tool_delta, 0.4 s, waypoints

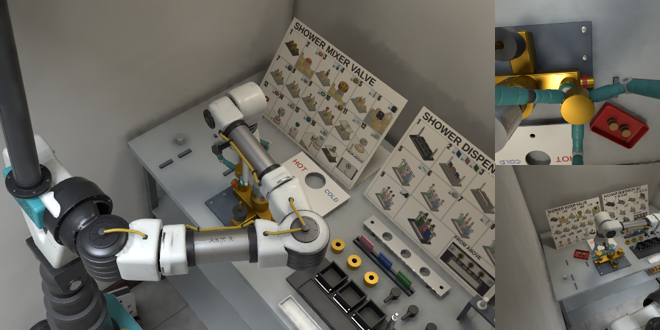R 44 1344 1009, 0 100 1, -9 -1 100, 32, tips 0 -22 166, 20 11 167, -19 12 167. Camera 1417, 3 79 62, 100 -4 0

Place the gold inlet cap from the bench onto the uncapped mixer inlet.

R495487512501500503486t500506498i493496496m506496496
